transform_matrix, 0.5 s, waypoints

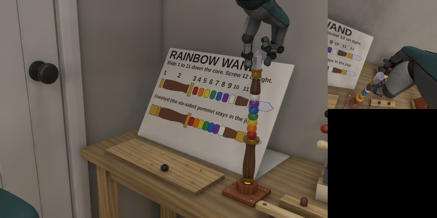R 606 -268 306, 17 15 -97, 70 -71 1, 18, tips 15 23 124, 16 70 125, 7 43 73. Camera -128 -325 434, 90 32 -31, 33 -94 0
matrix: 0.690 0.704 0.167 0.606 0.687 -0.710 0.154 -0.268 0.227 0.009 -0.974 0.306; gripper: 0.018; thumb: 0.015 0.023 0.124; index: 0.016 0.070 0.125; middle: 0.007 0.043 0.073

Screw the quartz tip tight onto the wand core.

matrix: 0.698 0.698 0.160 0.596 0.682 -0.716 0.149 -0.277 0.219 0.005 -0.976 0.306; index: 0.016 0.071 0.125; middle: 0.007 0.043 0.074
